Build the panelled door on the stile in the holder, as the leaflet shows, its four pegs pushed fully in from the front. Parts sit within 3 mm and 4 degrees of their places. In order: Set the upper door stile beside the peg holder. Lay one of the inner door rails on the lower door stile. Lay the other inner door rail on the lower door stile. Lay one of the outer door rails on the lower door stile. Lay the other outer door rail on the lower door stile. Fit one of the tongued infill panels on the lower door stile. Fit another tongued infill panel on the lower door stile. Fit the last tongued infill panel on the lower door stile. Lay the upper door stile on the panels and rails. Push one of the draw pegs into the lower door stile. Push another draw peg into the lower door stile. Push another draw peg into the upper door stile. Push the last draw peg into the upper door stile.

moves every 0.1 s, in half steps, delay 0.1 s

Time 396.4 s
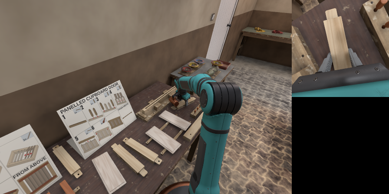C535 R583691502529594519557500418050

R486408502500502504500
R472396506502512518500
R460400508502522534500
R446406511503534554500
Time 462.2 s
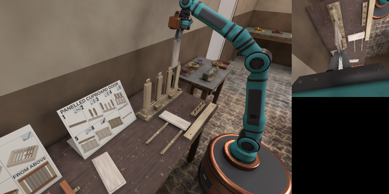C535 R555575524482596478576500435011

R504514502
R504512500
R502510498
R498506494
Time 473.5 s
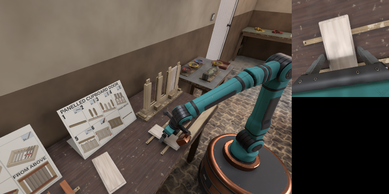C535 R535689413476595521565500576103

hold
hold
R504484500
R506468498
R512442492
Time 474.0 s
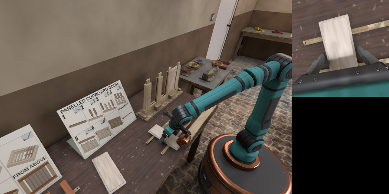C535 R535689413476595521565500576103

R520426486
R530426476508496496500
R542438469518490494460
R550456465536478488460
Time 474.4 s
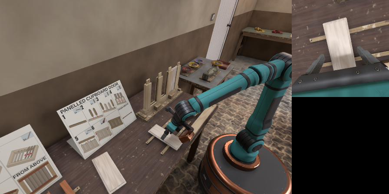C535 R539678410476594523564497577095

R558468461554468483460
R565476457568460477472
R573478451576456475500
R575482449580454475500
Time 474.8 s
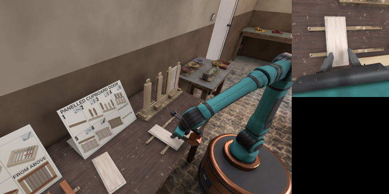C535 R548674404479586546547467582046

R573486449582454475500
R565492453582454473500
R555496457582454473500
R544504465582454473500
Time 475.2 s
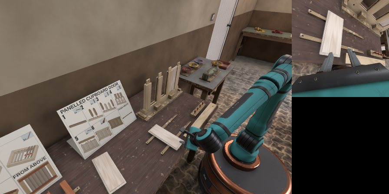C535 R557673397475567570524434571046

R536508470582454475500
R524510478580454475500
R516512484576458477500
R508516490564464479500
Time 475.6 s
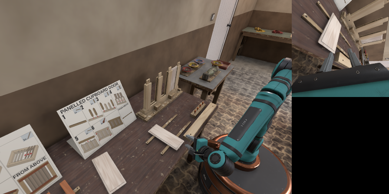C535 R562674393463538585499408540046

R502522494550472485500
R494534502532480490500
R486544510
R482542516508496498500
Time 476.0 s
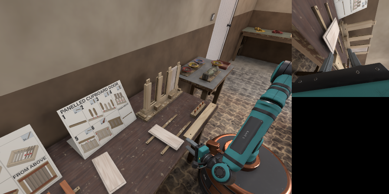C535 R562678392453519586487402514046

R484536516
R490520512
hold
R500502504
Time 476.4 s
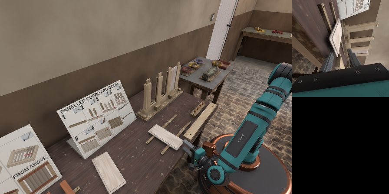C535 R559684394452517586486402512046

hold
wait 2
R496500504
R490504510
R484506516
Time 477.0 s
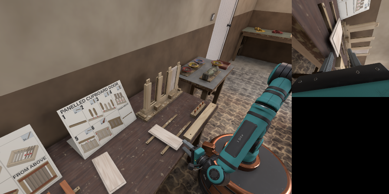C535 R559684395452517586486402512046

R480504520
R478502520
R478498520
R480498518
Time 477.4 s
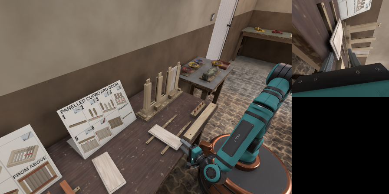C535 R555685397452517586486402512046

R484498518
R488498512
R494496508500500502460
R498494504504500506460
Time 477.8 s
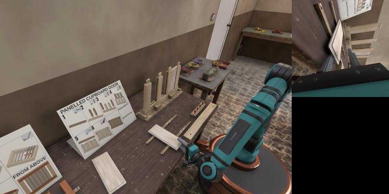C535 R552685400452517586486402512044

R500490502506500508467
R502490500508500508500
hold
hold
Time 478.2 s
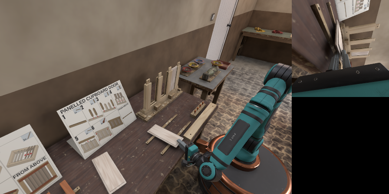C535 R552685400452514586489401510012

hold
hold
R502484500
R502466502
R502436512
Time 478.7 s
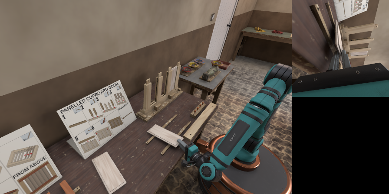C535 R552684400451512587490401508011

R502412526500500502500
R499392548498504504500
R499386566494510508500
R501394574482528518500
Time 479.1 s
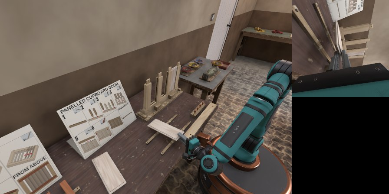C535 R552672404452513587490401509011

R505406574472546530500
R509418572462562538500
R509424572455570543500
R509420574453574545500
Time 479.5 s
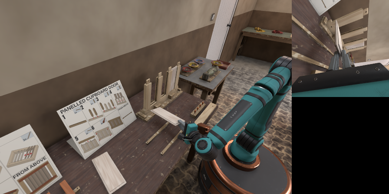C535 R552658415470521593508403524011

R509414580453576545500
R507406588453576545500
R507400594453574545500
R505394598453574545500
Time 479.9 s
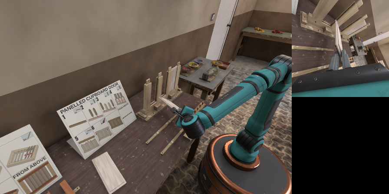C535 R553646428501542591542417538011

R503390598453574545500
R501388598453574543500
R499388598455574543500
R497388596455572543500
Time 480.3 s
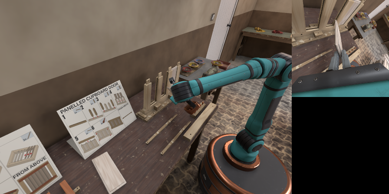C535 R553630442521566573573440533011

R495388596455574543500
R493386596453572545500
R491386596453574545500
R489388592455574545500
